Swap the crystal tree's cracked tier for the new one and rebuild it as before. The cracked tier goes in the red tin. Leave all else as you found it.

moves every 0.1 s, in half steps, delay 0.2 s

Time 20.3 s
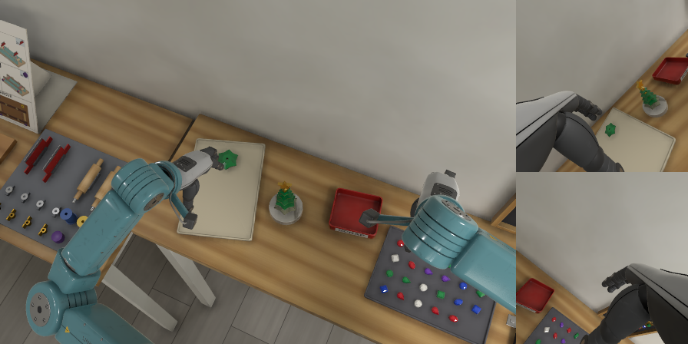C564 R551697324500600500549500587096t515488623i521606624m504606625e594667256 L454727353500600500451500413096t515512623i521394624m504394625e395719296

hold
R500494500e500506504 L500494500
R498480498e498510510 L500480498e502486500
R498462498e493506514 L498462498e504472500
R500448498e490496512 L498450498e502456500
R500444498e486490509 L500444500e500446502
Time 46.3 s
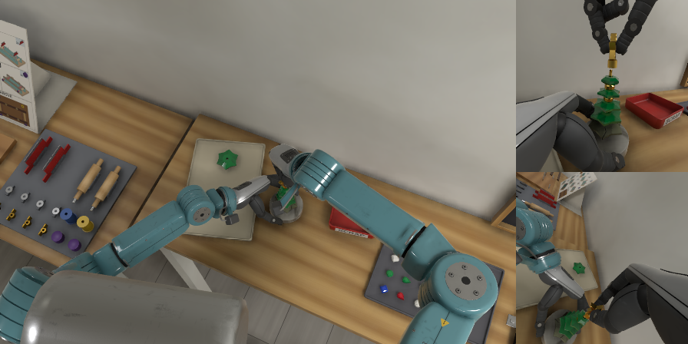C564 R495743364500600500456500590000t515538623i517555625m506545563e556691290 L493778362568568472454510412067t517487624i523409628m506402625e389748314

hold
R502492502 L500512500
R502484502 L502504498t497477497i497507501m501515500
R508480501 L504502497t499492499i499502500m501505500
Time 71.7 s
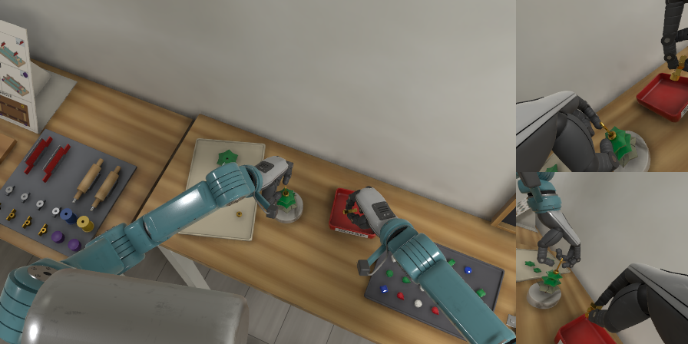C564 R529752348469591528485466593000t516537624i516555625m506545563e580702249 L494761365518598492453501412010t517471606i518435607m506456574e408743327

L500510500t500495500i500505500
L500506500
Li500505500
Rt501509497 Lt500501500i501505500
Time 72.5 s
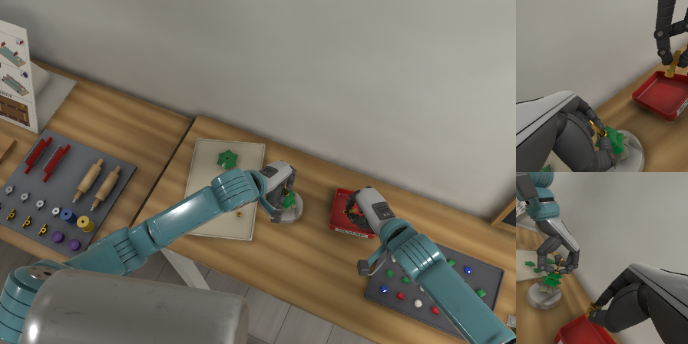C564 R529752349469591528485466593000t516537624i516555625m506545563e580702249 L495764364519598492453502412004t517468606i519442608m506456574e409744326

Lt501495498i501504497
L500496500m500500497
L500488500t501496499i501505498m500500497e498494509
L500472500t500496499m500500497
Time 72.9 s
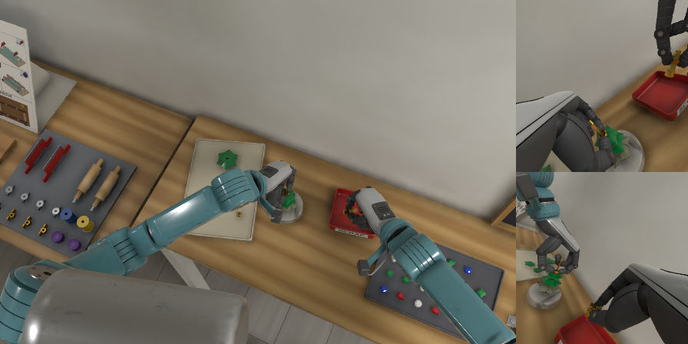C564 R529752348469591528485466593000t516537624i516555625m506545563e580702249 L495764364519598492453502412002t518467605i519442607m506456572e409744326

L500452500i501506498m500500497
L500438500t500495498m500500497
L498430500
L491440506m500500497
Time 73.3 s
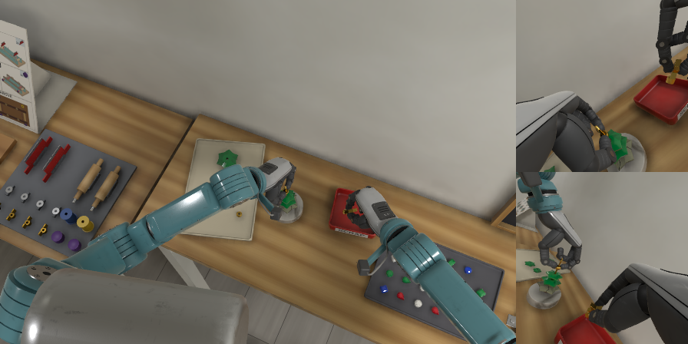C564 R529752349469591528485466593000t516537624i516555625m506545563e580702249 L495759364519598492453502412002t518466606i519443607m506456569e410742328

L476458515
L458478526m500500497
L441498535
R500498500 L439518546
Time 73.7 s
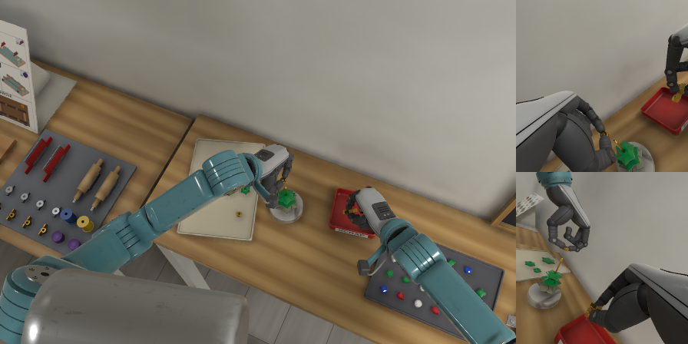C564 R529752348469591528485466593000t516537624i516555625m506545563e580702249 L493747366519598492453502412001t518466606i519443608m506456565e412739332

L448538558m500499499
L459554566
L468566571
L473572572
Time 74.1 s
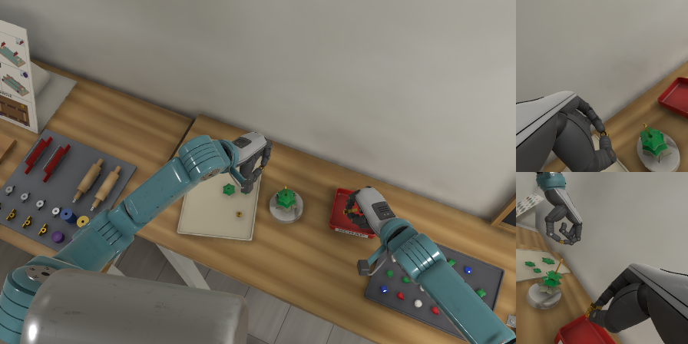C564 R529752348469591528485466593000t516537624i516555625m506545563e580702249 L481750375519598492452502412001t518466606i519443608m506456563e401738333

L472572570
L476572559
L483574542
L492570522
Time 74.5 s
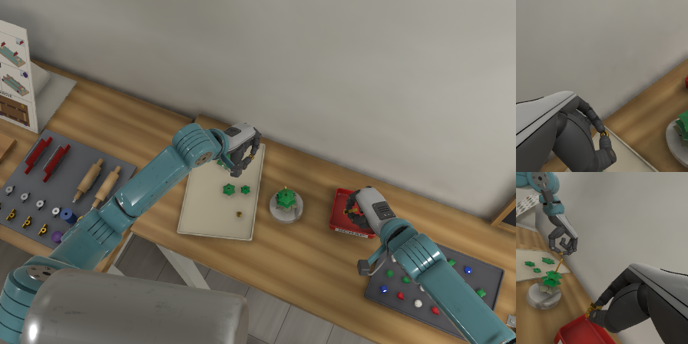C564 R529752349469591528485466593000t516537624i516555625m506545563e580702249 L475764390518598491452501412002t518466606i519443608m506455563e397738333

L498558509
L500542502
L500530500
L500516500t500497499i500503499
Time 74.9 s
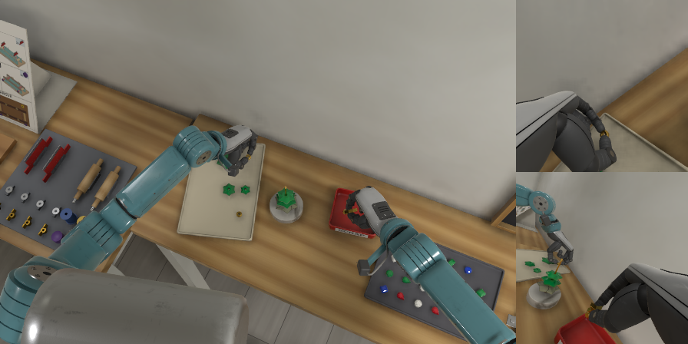C564 R529752348469591528485466593000t516537624i516555625m506545563e580702249 L473778396519598491452501412002t518466606i519443608m506455563e397739332

Lt500501500i500501500
Li500499500
Lt500502500i500498500
Lt500503500i500497499
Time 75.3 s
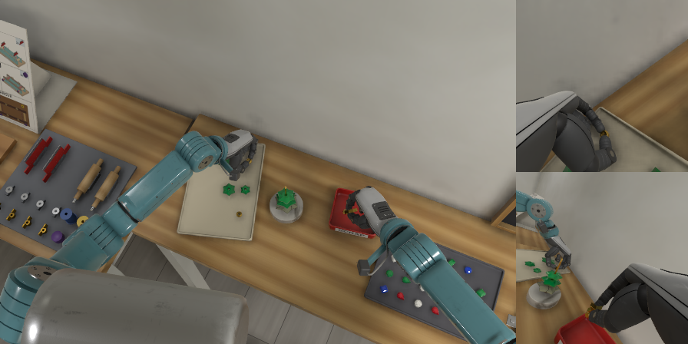C564 R529752348469591528485466593000t516537624i516555625m506545563e580702249 L473782396519598492452502412002t518466606i519443608m506455563e397740331

Lt500503500i500497500
Rt500510497 Lt500503500i500495500m500501502
Lt500501500i499496500m500501506
L500494500i499497500m500502507
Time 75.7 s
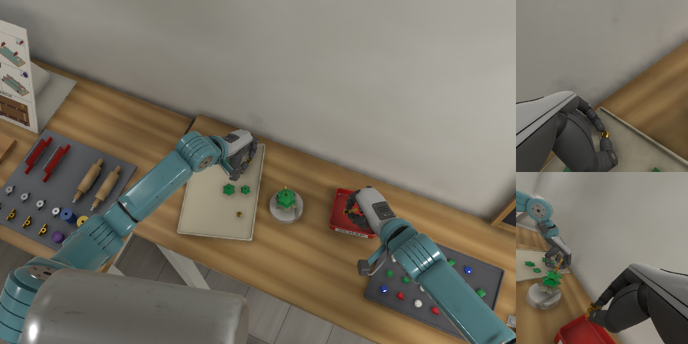C564 R529752349469591528485466593000t516537624i516555625m506545563e580702249 L473782396519598492453502412007t518469606i519440607m506455563e397740331

L500488500m500501507
L500474498m500500506
L501462496i500499500
L509456484t499506501i499494500
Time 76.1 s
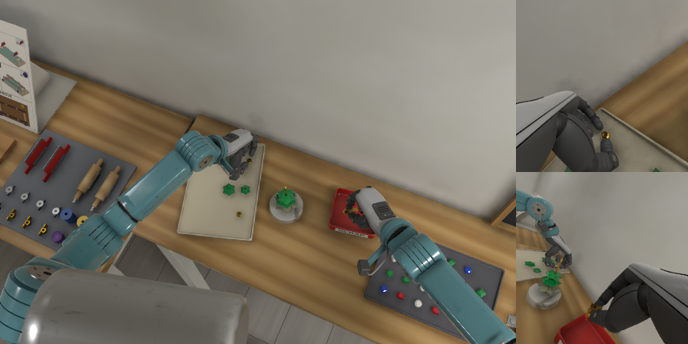C564 R529752349469591528485466593000t514538624i516555625m506545563e580702249 L473781396519598492452502412009t518471606i518436607m506457570e397740331

L519460468t498509499i498489500
L527466448t499509500
L534470433t499506500i499494500e508512486
L539470426
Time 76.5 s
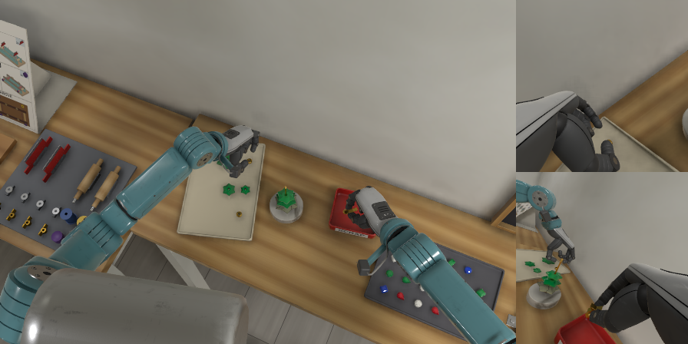C564 R529752349469591528485466593000t514538624i516555625m506545563e580702249 L475773392519598492453502412016t517475607i517431608m506457574e397739331

L541472423
L538474432500498498500
L530478444
L521484460
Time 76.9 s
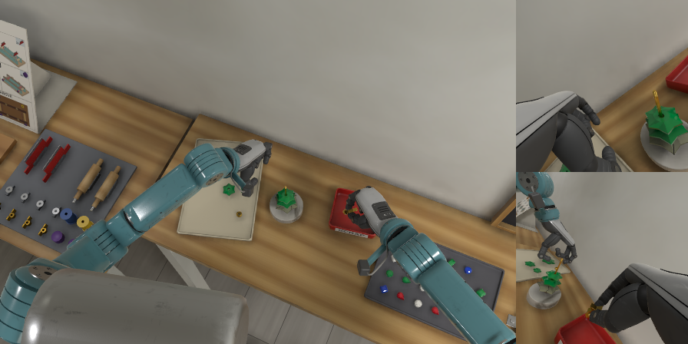C564 R529752349469591528485466593000t514538624i516555625m506545563e580702249 L482766378519598492453502412025t516481607i516425608m506457574e400742328

L514492475
Rt502509497 L508496486
hold
hold
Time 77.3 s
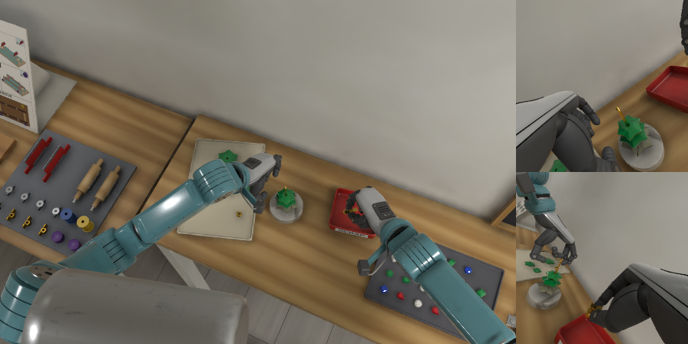C564 R529752348469591528485466593000t514538624i516555625m506545563e580702249 L487763369520598492454502411025t516481607i516425608m506457574e403744325

hold
L506502497
L515502493
L526502487
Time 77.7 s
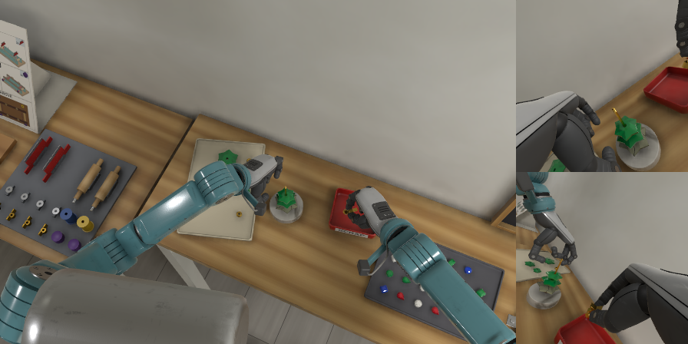C564 R529752348469591528485466593000t515538624i516555625m506545563e580702249 L487763368520598492453502412025t516481607i516425608m506457574e404744325

L534502484500498500500
L530508484
L522512488
L511516494
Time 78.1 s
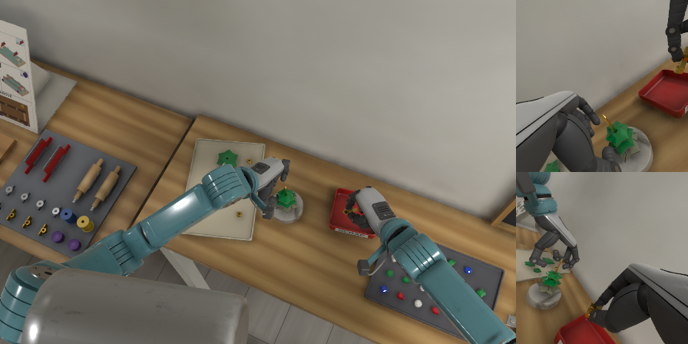C564 R529752349469591528485466593000t515538624i516555625m506545563e580702249 L492763366520598492454502411025t516481607i516425608m506457574e408745324

L504516497t500497500i500503500
L500512500t501495500i501505500
hold
L500502500i501505500
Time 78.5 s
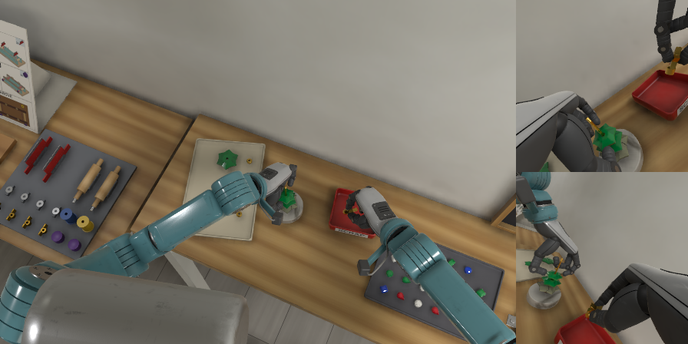C564 R529752348469591528485466593000t515538624i516555625m506545563e580702249 L495766364520598492454502411025t516481607i516425608m506457574e410745322

Li500505500
Li500505500
Lt500501499i500501499
Lt500498499i501502499m500500498
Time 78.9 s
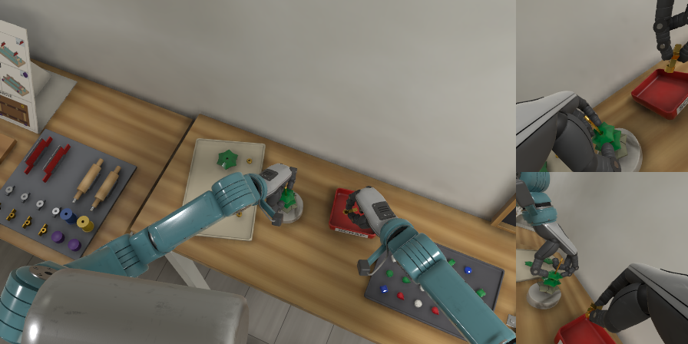C564 R529752348469591528485466593000t515538624i516555625m506545563e580702249 L495767364520598492454502411017t517477607i517431608m506457574e410745322

Lt500495498i501504498m500500497
Lm500500497
L500494500t500494499i500506498m500500497
L500486500m500500497
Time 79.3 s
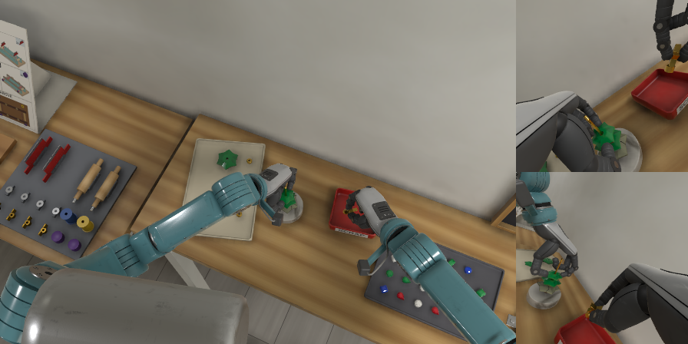C564 R529752349469591528485466593000t515538624i516555625m506545563e580702249 L495767364520598492454502411017t517476606i518432607m506457572e410745322

L500472500i501506498m500500497
L500454500m500500497e504480534
L500438500e504470546
L500430502i501506498m500500497e512472541
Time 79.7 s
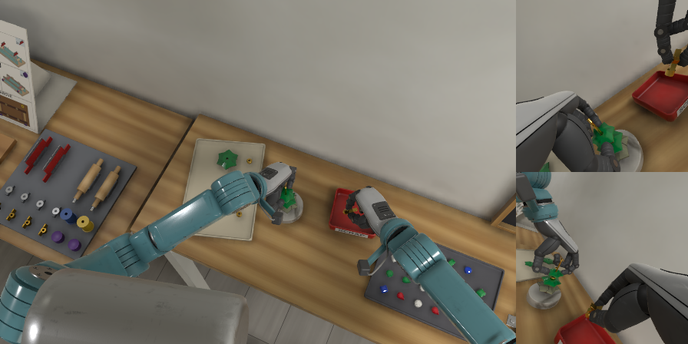C564 R529752349469591528485466593000t515538624i516555625m506545563e580702249 L495764364520598492454502411015t517475607i517433607m506457568e410745323

Rt502510497 L494434503e516478530
L485446507
L466464516m500499498
L448484526
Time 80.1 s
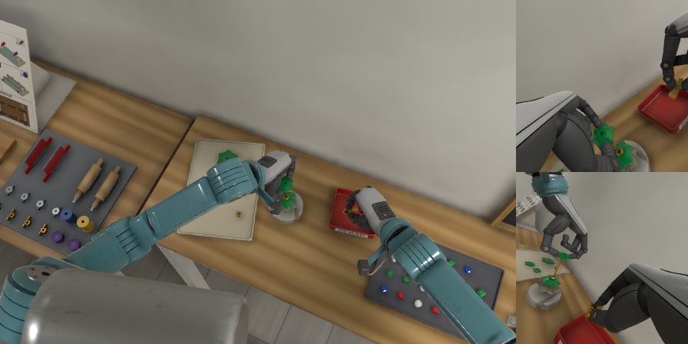C564 R529752348469591528485466593000t515538624i516555625m506545563e580702249 L495751364520598492454502411015t517475607i517433607m506457565e412740331

L429506525
L418524517
L412538506
L411550494
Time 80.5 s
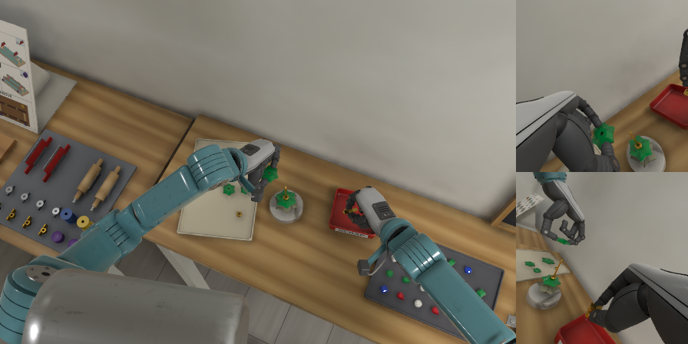C564 R529752349469591528485466593000t515538624i516555625m506545563e580702249 L485747368520598492454502411016t517475607i517433607m506456563e404739333

L412558488500502502500
L414562483
L414560483498502500500
L418558485498502500500
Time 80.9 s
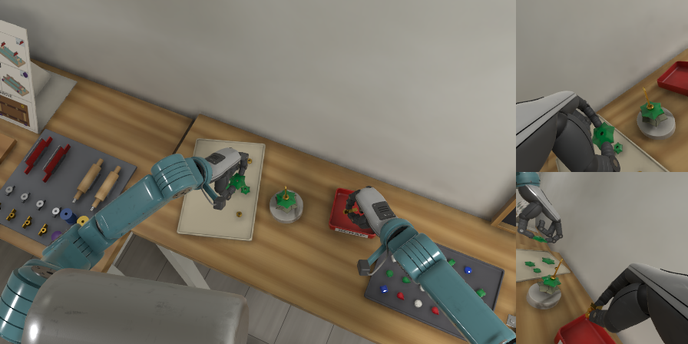C564 R529752348469591528485466593000t515538624i516555625m506545563e580702249 L466756368519598492454502411016t517475607i517433607m506456563e384741325

L433558488
L456564492
L475564496
L491556498
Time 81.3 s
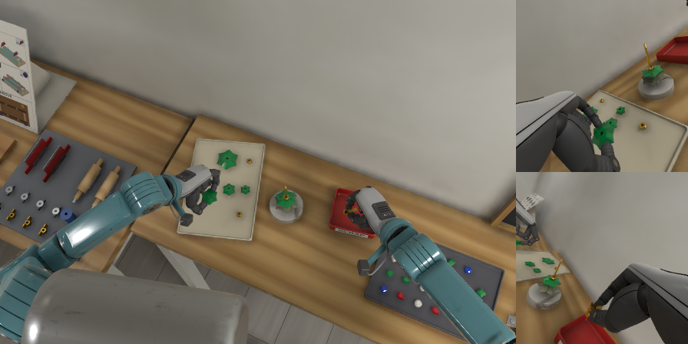C564 R529752348469591528485466593000t515538624i516555625m506545563e580702249 L450768365519598491453502412016t517475607i517433607m506456563e366738314

L498544498
L500530500
L500516500t500497499i500503499
Lt500500499i500501500
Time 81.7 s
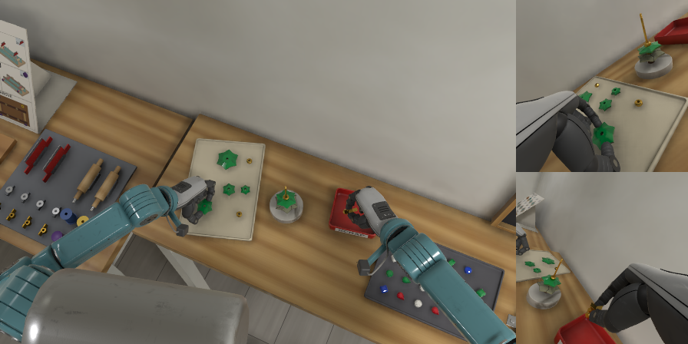C564 R530752349469591528485466593000t515538624i516555625m506545563e580702249 L447780364519598491453501412016t517475607i517433607m506456563e363739309

L500500500t500501500i500499500
Lt500502500i500499500
Lt500503500i500498499
Lt500503500i500497499
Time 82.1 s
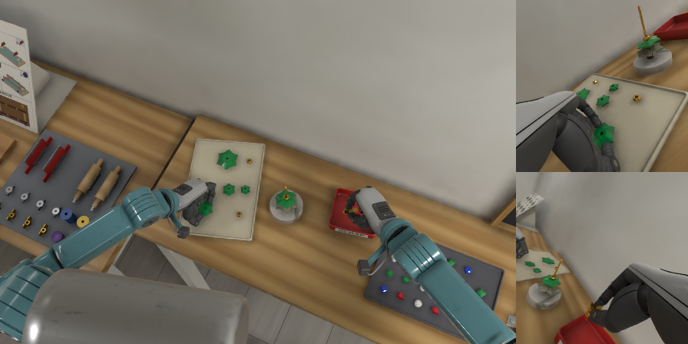C564 R529752348469591528485466593000t515538624i516555625m506545563e580702249 L447782364519598491453501412017t517476607i517432608m506456563e364740308

Lt499504500i499496500
Lt499502500m500501505
L500494500m500501507
L500484500i500499500m500501507
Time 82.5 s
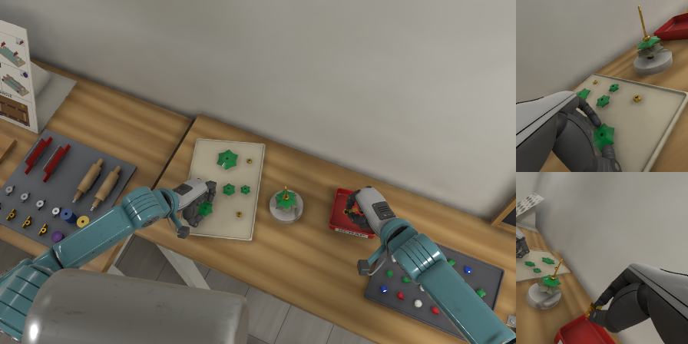C564 R529752348469591528485466593000t515538624i516555625m506545563e580702249 L447782364519598491453501412022t517479607i517428607m506456563e364740308

L504470501m500500506
L511456502t500499500i500501500m500500505
L529456503t501494500i500505500
L554466504
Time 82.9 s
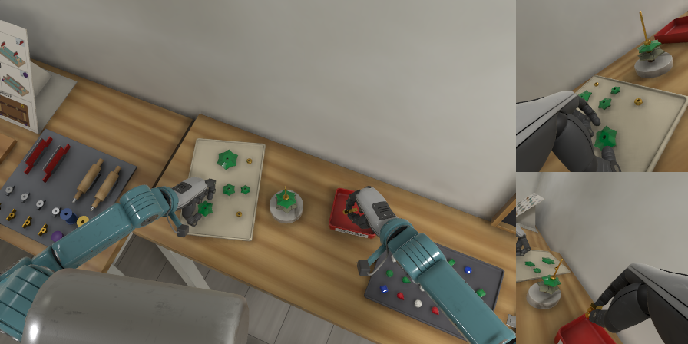C564 R529752348469591528485466593000t515538624i516555625m506545563e580702249 L447779364519598491453502412023t516480607i516426608m506457571e364739309

L579476508i501505500
L596478511i501505500
L603476509
L605476509t500499500
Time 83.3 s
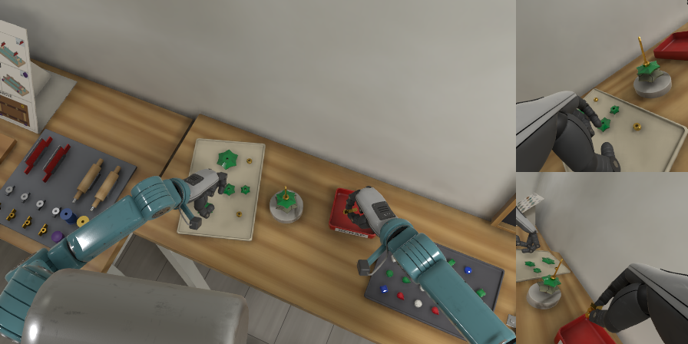C564 R529752348469591528485466593000t515538624i516555625m506545563e580702249 L457771365519598491453501412016t517475607i517431608m506457574e373742315

L595480509t501498500i500501500
L581484507t500501499i500501499
L558488506t500498499i500503499m500500498
L537490503t500500499i500501500m500499500
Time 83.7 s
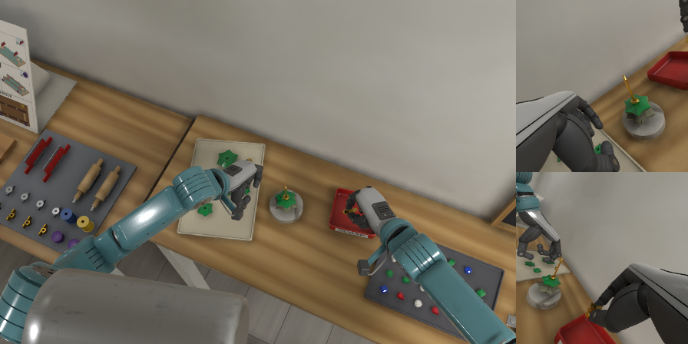C564 R530752349469591528485466593000t515538624i516555625m506545563e580702249 L478767367519598491453501412012t517473607i518435608m506457574e394745322

L519494503t500497499i500502499m500500499
L508498501t500499501i499498501m500500501
Lt500499501
Li500498501
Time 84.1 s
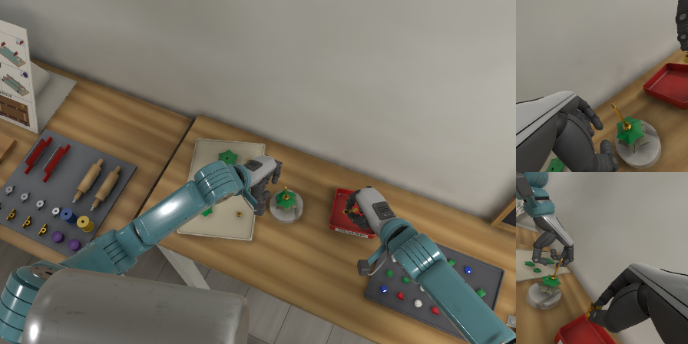C564 R529752348469591528485466593000t515538624i516555625m506545563e580702249 L487765368519598491453501412011t517472606i518436607m506456574e403745325

hold
Rt503510497i501493498 L500500500
L506500497
L515502493
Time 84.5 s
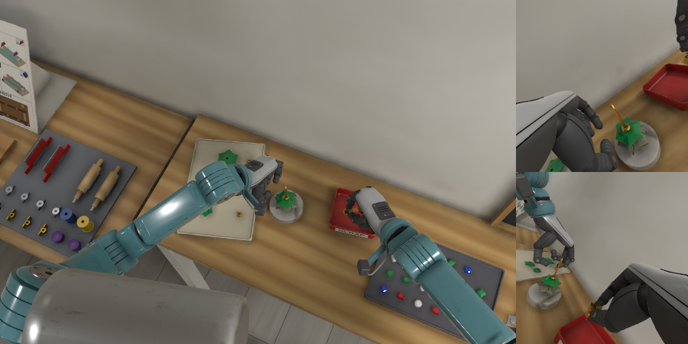C564 R529752348469591528485466593000t515538624i516555625m506545563e580702249 L488765368519598491453501412010t517471607i518435608m506457574e404745324

Rt502509497i502491497 L526502485
L531504482
L530508484
L521514490
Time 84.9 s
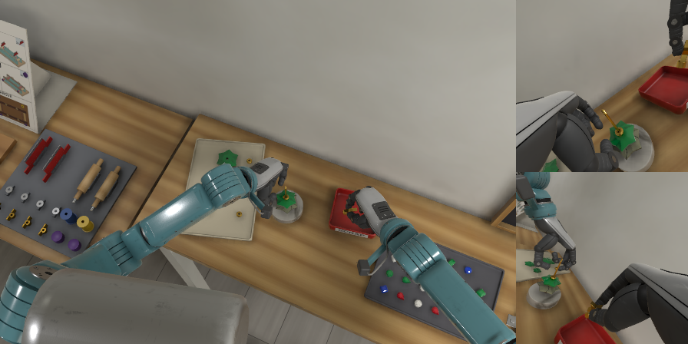C564 R529752349469591528485466593000t516539624i516556626m506545563e580702249 L491765366519598491453501412010t517471607i518435608m506457574e406745324

L511516494
L504516497t500496500i500504500
L500510500t500495500i500505500
L500504500i500505500
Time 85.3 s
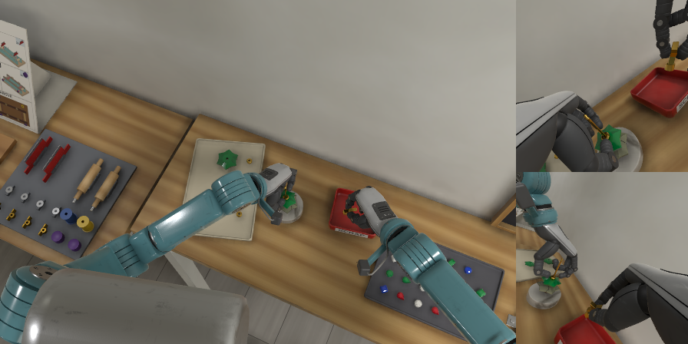C564 R529752349469591528485466593000t516539624i517556626m506545563e580702249 L495768364519598491453501412010t517471607i518435608m506457574e409746322

Li501505500
Lt500503500i501505500
Li500505500
Lt500501499i500501499
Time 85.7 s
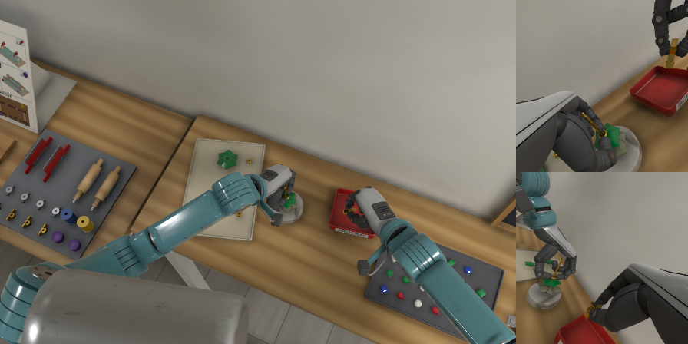C564 R529752348469591528485466593000t516539624i517556626m506545563e580702249 L495769364519598491453501412003t517467607i518440608m506457574e409746322

Lt501496498i500501498m500500498
Rt501508497i501490496 Lt501494498i501504497m500500497
Lm500500497
L500498500t500496499i501506498m500500497
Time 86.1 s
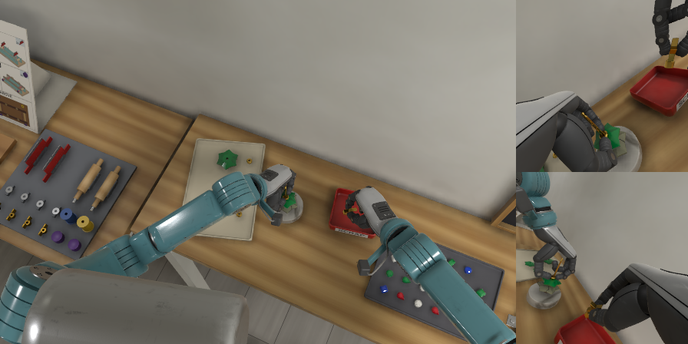C564 R529752348469591528485466593000t516539624i517556626m506545563e580702249 L495769364519598491453501412003t518468606i518442607m506457573e409746322

L500490500t500496499m500500497
L500478500t500495498m500500497
L500456500m500500497e505488517
L500438500i501506497m500500497
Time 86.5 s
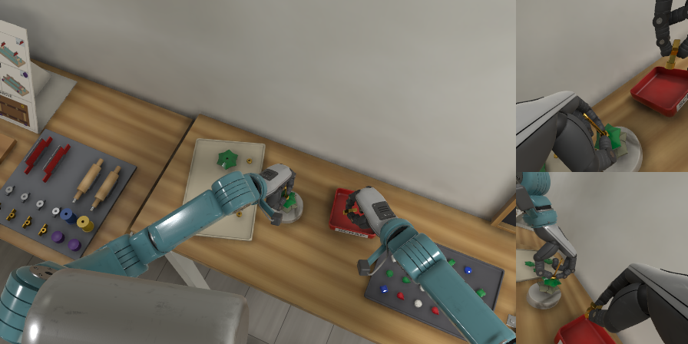C564 R529752349469591528485466593000t516538624i517555625m506545563e580702249 L495768364519598491453501412001t518466606i519443608m506457569e409746322

L500426500e512478534
L498424500m500500497e513476538
L491434506
L478452512
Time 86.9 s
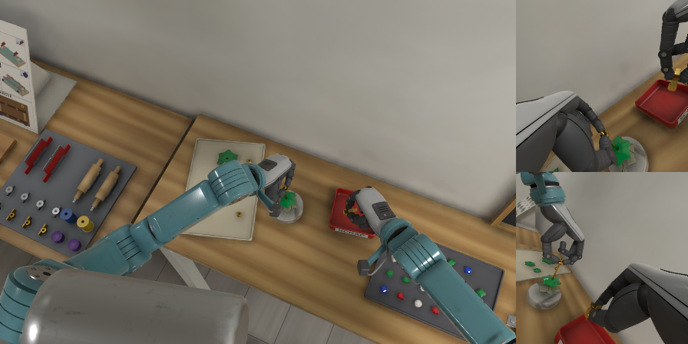C564 R529752348469591528485466593000t516538624i517555625m506545563e580702249 L495755364519598492453502412001t518466606i518443608m506457566e411743327

L457474522m500499498
L438494528
L429518521
L426536506
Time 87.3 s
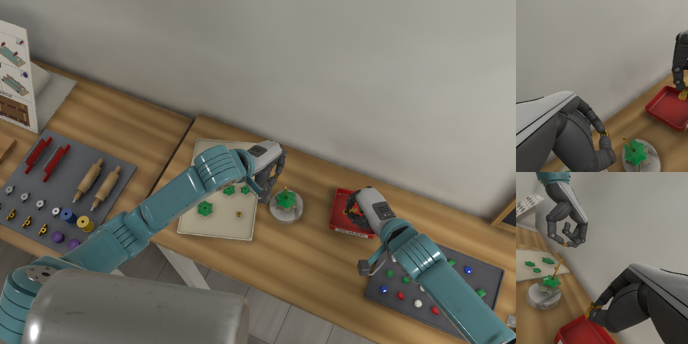C564 R530752348469591528485466593000t516538624i517555625m506545563e580702249 L489746368519598492453502412001t518466606i518443608m506456563e410739332

L426556485
L427570471
L429578466
L431578468
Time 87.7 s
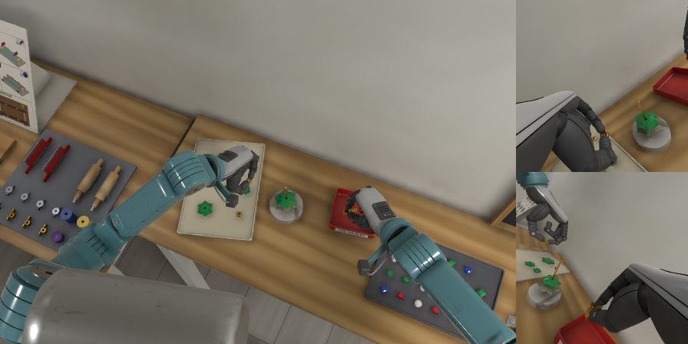C564 R530752349469591528485466593000t516538624i517555625m506545563e580702249 L473755367519598491453502412002t518466606i518443608m506456563e395742328

L446578473
L464576482
Rt500509497 L482570491
L493558497
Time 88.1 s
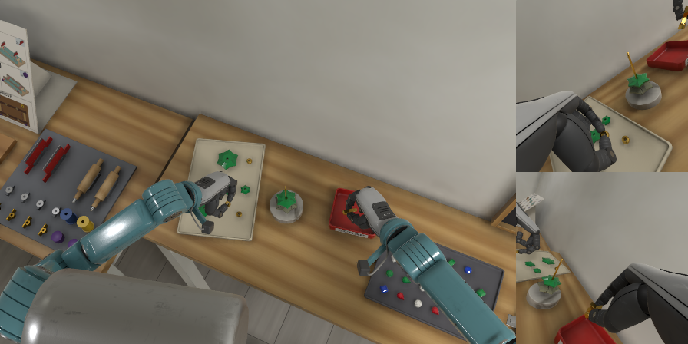C564 R529752348469591528485466593000t516538624i517555625m506545563e580702249 L461771361519598491453502412002t518466606i518443608m506456563e377744315

L500538500
L500522500t500497498i501504498
L500510500t500499499i500501499
L500502500t500501500i500499500
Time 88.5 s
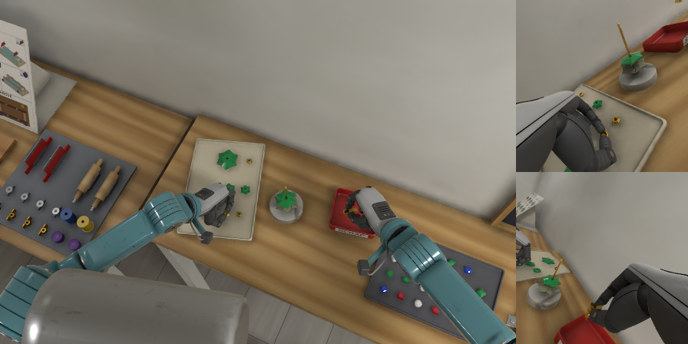C564 R530752349469591528485466593000t515538624i517555625m506545563e580702249 L459781361519598491453501412002t518466606i518443608m506456563e374745309

Lt500502500i500498500
Lt500503501i500498500
Lt500503500i500498500
Lt500504500i499494500m500501502
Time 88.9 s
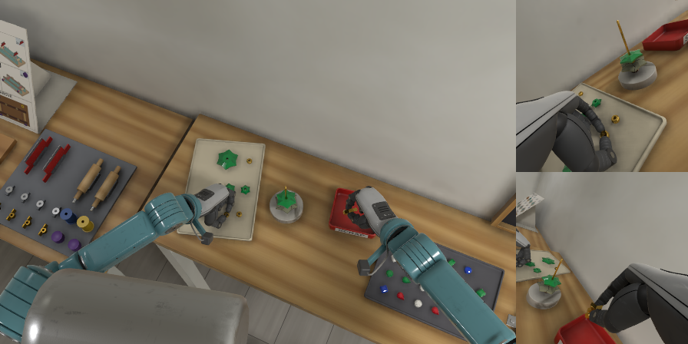C564 R529752348469591528485466593000t515538624i517555625m506545563e580702249 L459782361519598491453501412004t518468606i518442608m506456563e374745309

Lt500501500m500501506
hold
L502494500m500500506
L502484500m500500506
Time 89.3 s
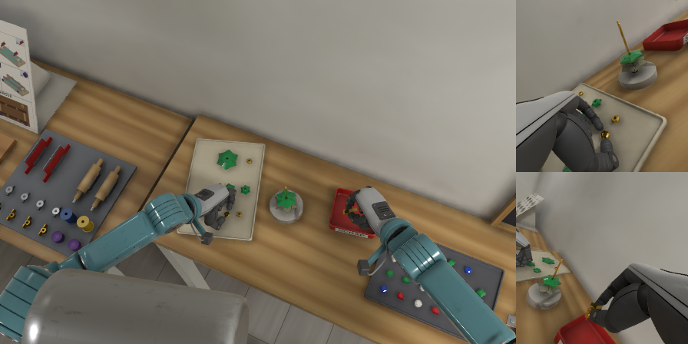C564 R529752348469591528485466593000t515538624i517555625m506545563e580702249 L459782361519598491453501412009t518471607i518436608m506457566e374745309

L504468501
L509456504t500501500m500500503
L530456509t499507500i499494500
L553468513t499511500i499489499m500500501
